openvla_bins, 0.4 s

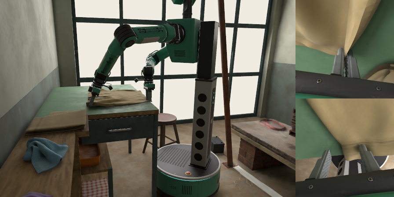R 8 5 1617, 1 99 17, -29 -16 94, 56. L -380 35 1450, -37 92 13, 27 24 -93, 4. Base. Camera 1225, 1 -97 -25

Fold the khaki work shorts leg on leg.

128 132 130 128 128 128 129 128 128 128 128 128 128 14 128 128 128
